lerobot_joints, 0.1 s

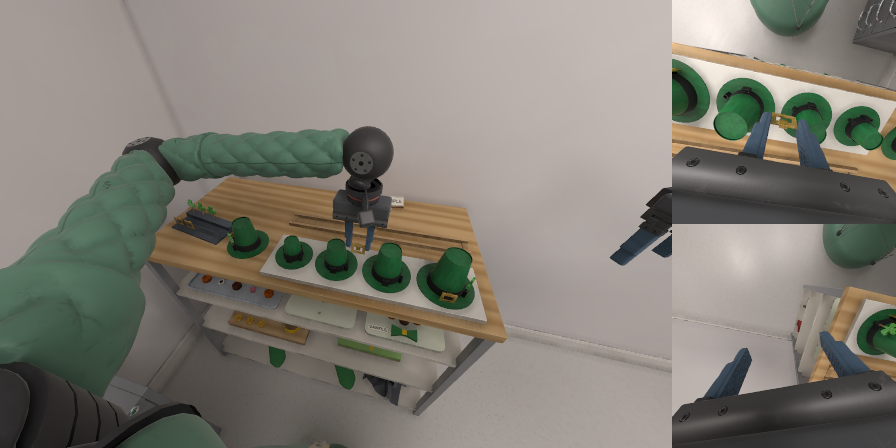R joints 92 82 -76 127 -80 103 -159, 551 -455 216, 0 0 -100, -42 91 0, 89. L joints 88 39 -79 134 97 -98 93, 512 60 157, -2 1 -100, 3 100 1, 33. Torso joints 590. Base. Head 14 39. Camera 143 18 519, 74 19 -64, 25 -97 0
{"right_j1.pos": 92.2, "right_j2.pos": 82.4, "right_j3.pos": -76.0, "right_j4.pos": 126.9, "right_j5.pos": -80.1, "right_j6.pos": 102.6, "right_j7.pos": -159.4, "right_grip.pos": 81, "left_j1.pos": 88.5, "left_j2.pos": 39.2, "left_j3.pos": -78.9, "left_j4.pos": 133.7, "left_j5.pos": 97.0, "left_j6.pos": -98.3, "left_j7.pos": 93.5, "left_grip.pos": 30, "t1.pos": 589.8, "forward.pos": 0.0, "left.pos": 0.0, "turn_left.pos": 0.0, "pan.pos": 14.3, "tilt.pos": 39.4}

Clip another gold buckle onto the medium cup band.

{"right_j1.pos": 92.2, "right_j2.pos": 82.3, "right_j3.pos": -75.9, "right_j4.pos": 126.9, "right_j5.pos": -80.1, "right_j6.pos": 102.7, "right_j7.pos": -159.3, "right_grip.pos": 81, "left_j1.pos": 87.4, "left_j2.pos": 32.9, "left_j3.pos": -80.2, "left_j4.pos": 131.9, "left_j5.pos": 95.1, "left_j6.pos": -97.1, "left_j7.pos": 98.2, "left_grip.pos": 27, "t1.pos": 589.7, "forward.pos": 0.0, "left.pos": -0.1, "turn_left.pos": 0.0, "pan.pos": 14.4, "tilt.pos": 39.4}
